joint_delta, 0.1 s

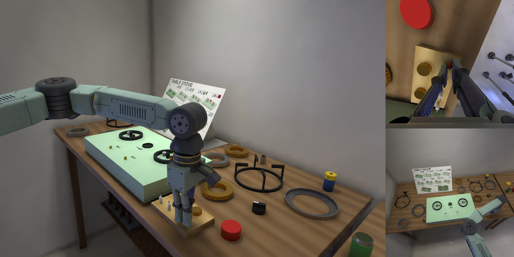R joints -13 98 93 92 82 87 8, 686 -303 45, 0 0 -100, -100 -5 0, 8. Torso joints 618. Base. Camera 265 -633 445, 76 57 -31, 61 -79 3

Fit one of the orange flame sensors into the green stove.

R500507493499493506501498
